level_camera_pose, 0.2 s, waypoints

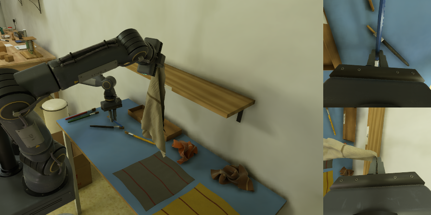R 10 267 815, 35 47 81, 19 -88 43, 2. L -242 745 1190, 8 99 -9, -82 2 -57, 11. Base. Camera 784, 3 48 88, 100 -6 0
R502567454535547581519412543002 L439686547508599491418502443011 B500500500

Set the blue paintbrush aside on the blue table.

R502567454535547581519412543000 L439683548508599491418502443000
